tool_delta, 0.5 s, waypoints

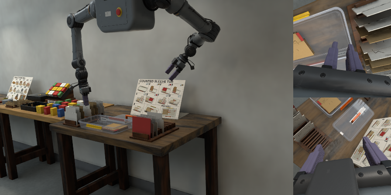R 134 256 2051, -66 73 15, -15 -32 94, 94. L -453 433 2156, 5 100 5, -38 -3 92, 22. Base. Camera 1398, -1 19 98, 100 6 0

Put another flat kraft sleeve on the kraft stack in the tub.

R500500500 L534603494510508605500
